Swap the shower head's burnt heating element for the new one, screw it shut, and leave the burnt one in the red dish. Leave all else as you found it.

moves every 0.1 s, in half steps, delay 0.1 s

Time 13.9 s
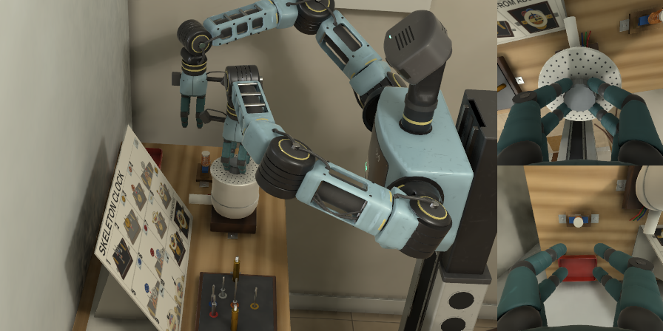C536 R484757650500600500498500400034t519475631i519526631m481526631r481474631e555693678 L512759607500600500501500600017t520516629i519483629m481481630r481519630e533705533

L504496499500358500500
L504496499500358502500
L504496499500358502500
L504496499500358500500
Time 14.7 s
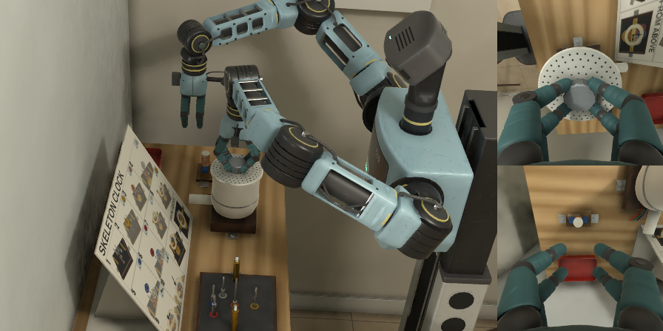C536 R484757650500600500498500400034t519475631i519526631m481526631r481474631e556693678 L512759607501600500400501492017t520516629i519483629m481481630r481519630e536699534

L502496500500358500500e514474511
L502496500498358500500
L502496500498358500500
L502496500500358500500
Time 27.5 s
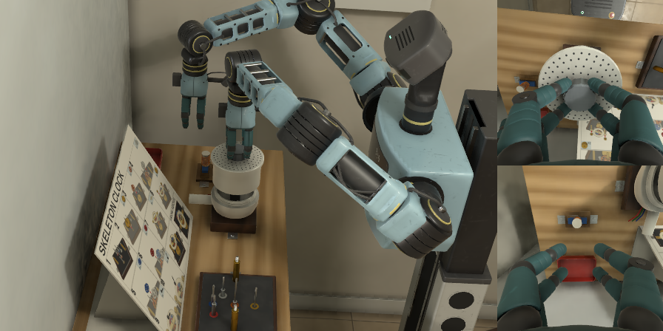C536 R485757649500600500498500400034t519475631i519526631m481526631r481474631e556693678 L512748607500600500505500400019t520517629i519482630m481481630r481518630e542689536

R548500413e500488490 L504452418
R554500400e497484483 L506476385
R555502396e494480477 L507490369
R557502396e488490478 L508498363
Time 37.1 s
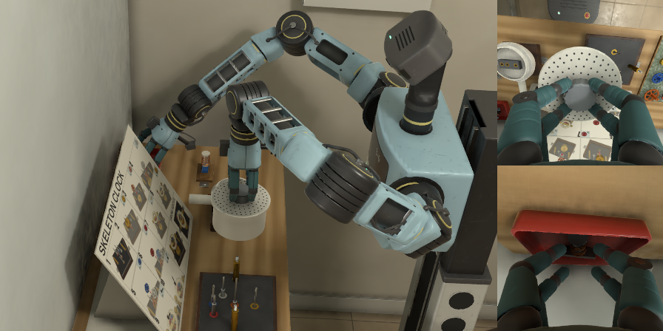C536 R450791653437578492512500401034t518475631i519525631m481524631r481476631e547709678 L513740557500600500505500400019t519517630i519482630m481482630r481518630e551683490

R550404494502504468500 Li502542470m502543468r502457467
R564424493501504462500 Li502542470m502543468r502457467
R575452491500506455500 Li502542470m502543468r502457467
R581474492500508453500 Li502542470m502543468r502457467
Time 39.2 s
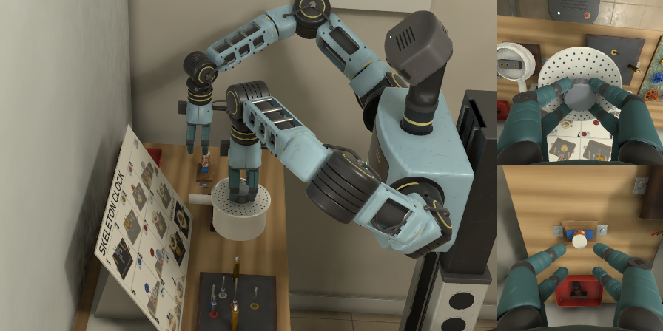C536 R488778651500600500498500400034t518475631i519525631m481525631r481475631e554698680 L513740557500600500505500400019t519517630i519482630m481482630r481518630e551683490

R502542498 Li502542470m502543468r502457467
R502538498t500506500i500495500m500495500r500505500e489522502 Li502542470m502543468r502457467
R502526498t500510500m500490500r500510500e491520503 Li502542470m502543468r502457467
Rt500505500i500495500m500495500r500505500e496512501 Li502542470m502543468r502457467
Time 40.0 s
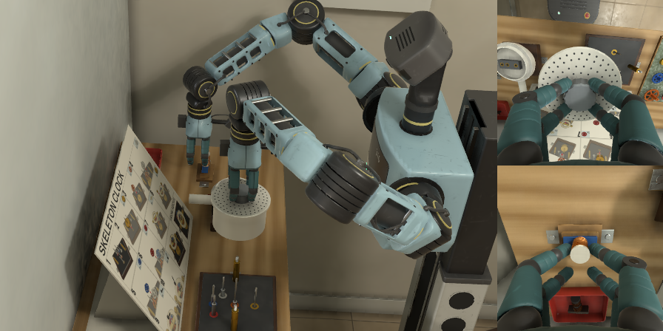C536 R488787651500600500498500400020t518482631i519518631m481517631r481483631e552701680 L513740557500600500505500400019t519517630i519482630m481482630r481518630e551683490

Rt500516493i500479490m500479490r500521490 Li502542470m502543468r502457467
Rt500514494i500480491m500484492r500516492 Li502542470m502543468r502457467
R504490499t500512495i500481492m500492496r500508496 Li502542470m502543468r502457467
R504472499t500511497i500482493m500493498r500507498 Li502542470m502543468r502457467
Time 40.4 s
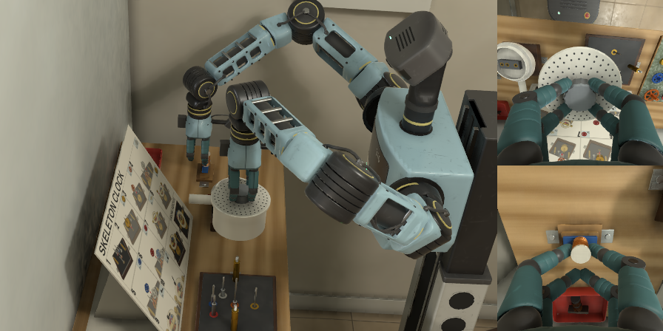C536 R488788651500600500498500400016t518485630i519517630m481506627r481494627e552701680 L513740557500600500505500400019t519517630i519482630m481482630r481518630e551683490

R505454497i500483493m500494498r500506498 Li502542470m502543468r502457467
R505444493t500510497i500484494 Li502542470m502543468r502457467
R510438479t500509497i500486495m500496498r500504498 Li502542470m502543468r502457466
R517434460t500508497i500488496m500498499r500502499 Li502542470m502543468r502457466
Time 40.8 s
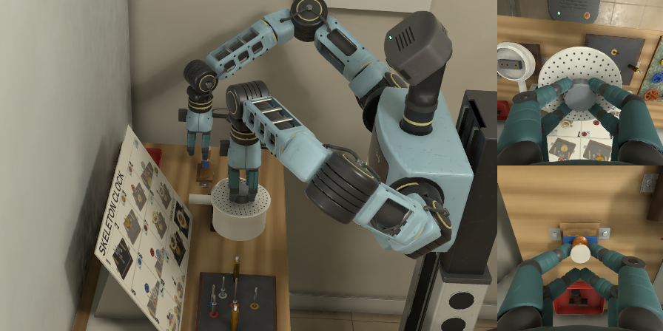C536 R488780650500600500498500400016t518485631i519517631m481506627r481494627e554698680 L513740557500600500505500400019t519517630i519482630m481482630r481518630e551683490

R525428439t500506498i500490497m500500499r500500499 Li502542469m502543468r502457466
R532426422i500491497m500501500r500499500 Li502542469m502543468r502457466
R536428411i500489496e501474482 Li503542470m502543468r502457466
R541436404t500507498i500488496m500498500r500502500e495484483 Li503542470m502543468r502457466
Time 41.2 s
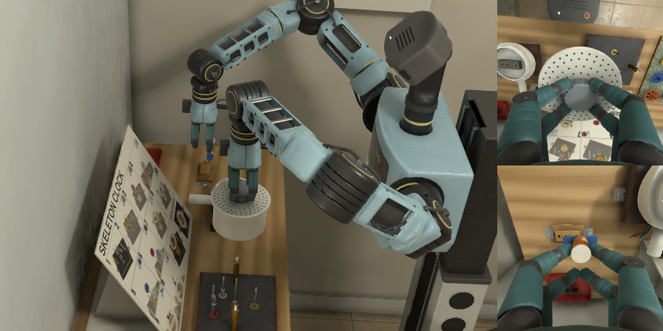C536 R491770642500600500498500400017t518484631i519517631m481507627r481493627e556693678 L513740557500600500505500400019t519517630i519482630m481482630r481518630e551683490

R543452396t500508497i500486494m500496498r500504498e488486476 Li503542470m502543468r502457466
R546474390t500510497i500484494m500494498r500506498e479490468 Li503542470m502543468r502457466
R546492390t500509497i500485494m500495498r500505498e474498465 Li503542470m502543468r502457466
R542504398i500486495m500496499r500504499e470504464 Li503542470m502543468r502457466
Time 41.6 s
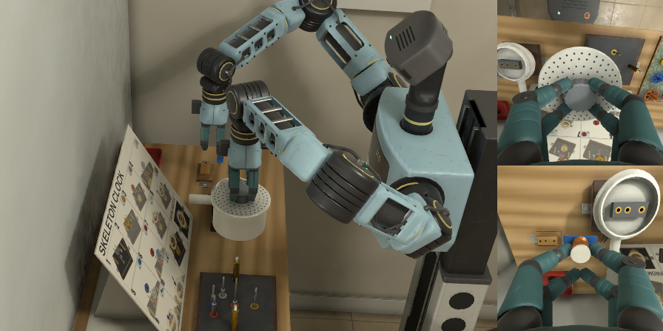C536 R499761623500600501498501400016t518485631i519517631m481506627r481494627e554690673 L513740557500600500505500400019t519517630i519482630m481482630r481518630e551683490

R538510413t500508497i500487495m500498499r500502499e468514472 Li503542470m502543468r502457466
R528514432t500507497i500488495m500499499r500501499e467526482 Li503542470m503543468r502457466
R520514455t500506498i500489497e473532493 Li503542470m503543468r502457466
R512510478i500490497m500499500r500501500 Li503542470m503543468r502457466
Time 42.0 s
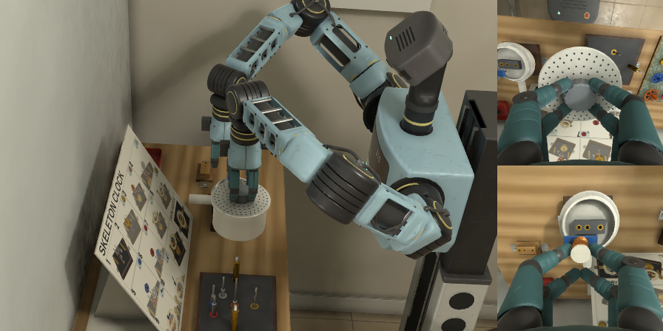C536 R505763609500600501498501400017t518484631i519517631m481507628r481493628e548692669 L513740557500600500505500400019t519517630i519482630m481482630r481518630e551683490

Rt500508497i500487495m500497499r500503499 Li503542470m503543468r502457466
R504500499498500500500i500485494m500496498r500504498 Li503542470m503543468r502457466
R502500498i500486494 Li503542470m503543468r502457466
Ri500486495m500497499r500503499 Li503542470m503543468r502457466
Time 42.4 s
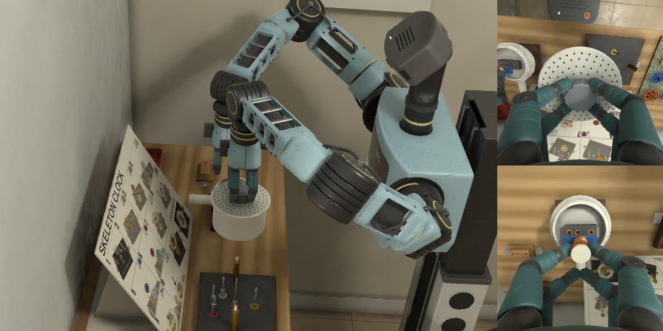C536 R505764607500600500498500400016t518484631i519517631m481507627r481494627e548694669 L513740557500600500505500400019t519517630i519482630m481482630r481518630e551683490

Rm500497499r500503499 Li503542470m503543468r502457466
R508502499 Li503542470m503543468r502457466
R514504500 Li503542470m503543468r502457466
R514508500 Li503542470m503543468r503457466
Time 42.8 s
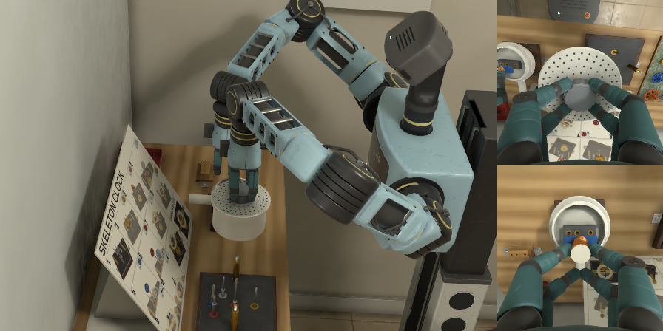C536 R506764607500600500498500400016t518484631i519517631m481507628r481493628e548694669 L513740557500600500505500400019t519517630i519482630m481482630r481518630e551683490

R508510499500498500500 Li503542470m503543468r503457466
R504512501 Li503542470m503543468r503457466
R502512500 Li503542470m503543468r503457466
R502512500 Li503542470m503543468r503457466
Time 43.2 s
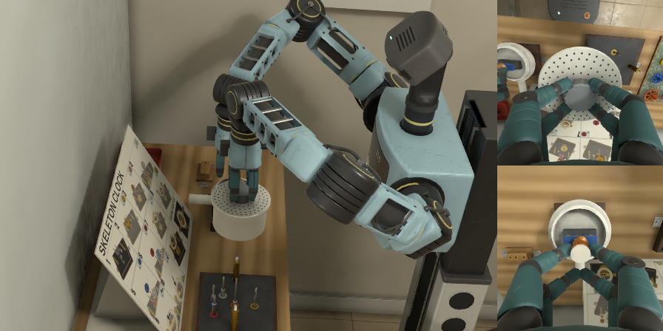C536 R507766607500600500499500400016t518484631i519517631m481507628r481493628e548694669 L513740557500600500505500400019t519517630i519482630m481482630r481518630e551683490

R502512498 Li503542470m503543468r503457466
R502514498 Li503542470m503543468r503457466
R502514498 Li503542470m503543468r503457466
R502512500 Li503542470m503543468r503457466
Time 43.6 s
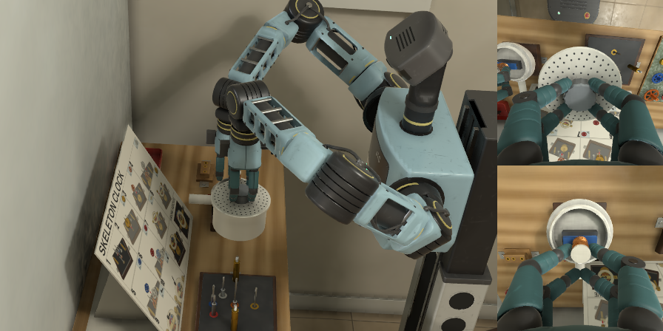C536 R507769607500600500499500400016t518484631i519517631m481507628r481493628e547695669 L513740557500600500505500400019t519517630i519482630m481482630r481518630e551683490

R504508501 Li503542470m503543468r503457466
Li503542470m503543468r503457466
Li503542470m503543468r503457466
Rt500509497i500485494m500495498r500505498 Li503542470m503543468r503457466
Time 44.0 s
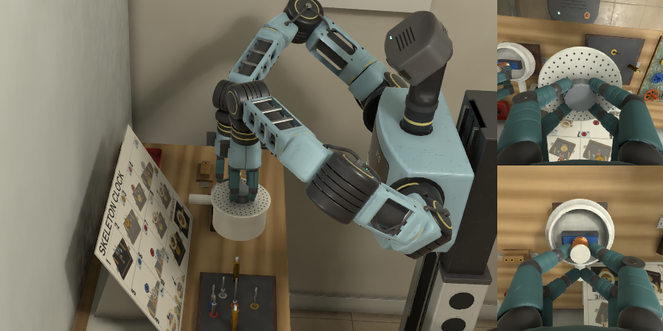C536 R507770607500600500499500400016t518484631i519517631m481507628r481493628e547695669 L513740557500600500505500400019t519517630i519482630m481482630r481518630e551683490

Li503542470m503543468r503457466
Rt500510497 Li503542470m503543468r503457466
Li503542470m503543468r503457466
Rt500505499i500492498m500498499r500502499 Li503542470m503543468r503457466
Rt500500499i500500501m500500499r500500499 Li503542470m503543468r503457466
Rt500498500i500502500m500502500r500498500 Li503542470m503543468r503457466
Rt500496499i500504499m500504500r500496500 Li503542470m503543469r503457466
Rt500492500i500508499m500512502r500488502 Li503542470m503543469r503457466
Rt500492501i500508500m500514503r500486503 Li503542470m503543468r503457466
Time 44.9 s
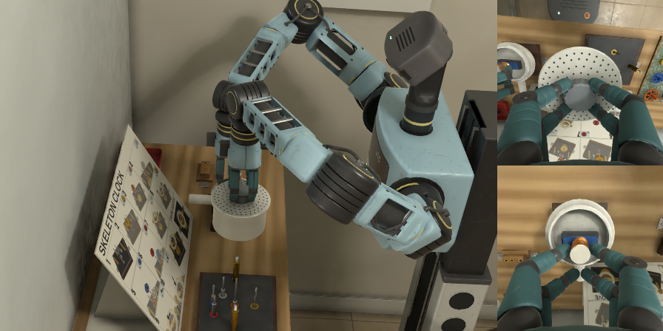C536 R507770607500600500499500400026t518479630i519521630m481511628r481489628e547695669 L513740557500600500505500400019t519517630i519482630m481482630r481518630e551683490

Rt500496501i500504501m500512503r500488503 Li503542470m503543468r503457466
Rm500508502r500492502 Li503542470m503543468r503457466
R502488500 Li503542470m503543469r503457466
R502468500m500503500r500497500 Li503542470m503543469r503457466
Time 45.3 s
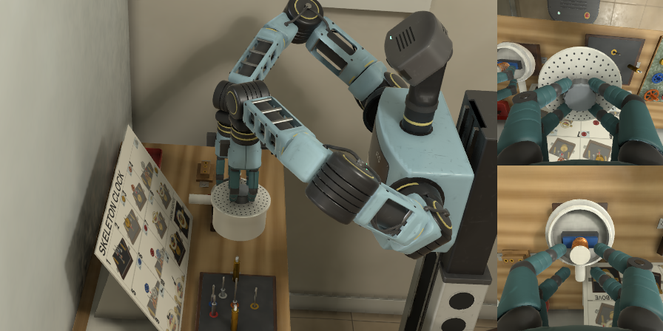C536 R507770607500600500499500400034t518475631i519525631m481523631r481477631e547695669 L513740557500600500505500400019t519517630i519482630m481482630r481518630e551683490

R499448504 L502498513500502500500i503542470m503543468r503457466
R494436513m500501500e513488508 L502500533500504500500i503542470m503543468r503457466
R484442536e515498519 L501500563500506500500i503542470m503543469r503457466
R468462567e517510531 L500502593500508500500i503542470m503543469r503457466
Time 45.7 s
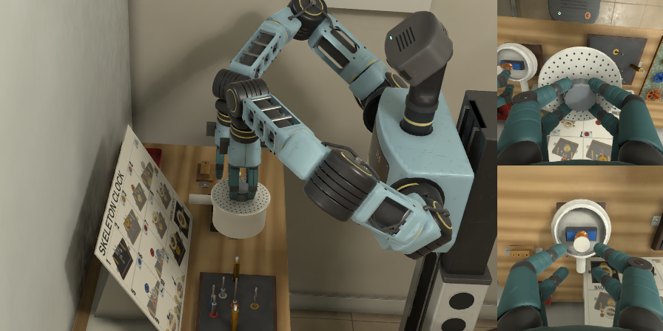C536 R506762608500600500499500400034t518475631i519525631m481525631r481475631e549693670 L513740560500600500504500400019t519517630i519482630m481482630r481518630e551683492

R455482594e519518540 L498502615500512500500i503542470m503543469r503457466
R447494606e517522540 L498500626500512500500i503542470m503543468r503457466
R444496610e516522535 L498502628500514500500i503542470m503543468r503457466
R444496610e513520529 L500500626502512500500i503542470m503543469r503457466
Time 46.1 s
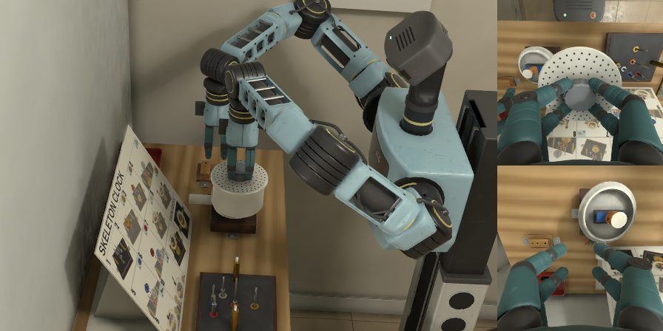C536 R497758625501600499499499400034t518475631i519525631m481525631r481475631e553696678 L512740581501600499497499400019t519517630i519482630m481482630r481518630e544682512

R447496608e510520524 L501502624502512500500i503542470m503543469r503457466
R447496608e505520517 L501502622502512502500i503542470m503543469r503457466
R453496595 L500514604502512502500i503542470m503543469r503457466
R462496579 L499536573i503542470m503543469r503457466
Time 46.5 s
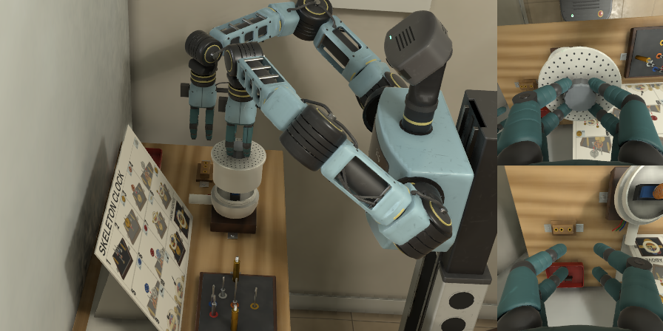C536 R489758642501600499499499400034t518475631i519525631m481525631r481475631e555699681 L512741600501600499491499400019t519517630i519482630m481482630r481518630e543685527

R475496550 L501554539i503542470m503543469r503457466
R488498524 L502564514i503542470m503543469r503457466
L502560500i503542470m503543469r503457466
R500498500 L502548498i503542470m503543469r503457466
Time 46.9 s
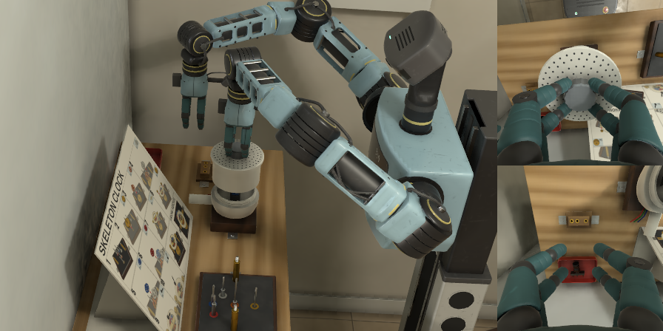C536 R484758651501600500499500400034t518475631i519525631m481525631r481475631e555700682 L512750607500600500488500401019t519517630i519482630m481482630r481518630e542690536

L502534498i503542470m503543469r503457466
L504528499i503542470m503543469r503457466
L503520496i503542470m503543469r503457466
Li503542470m503543469r503457466
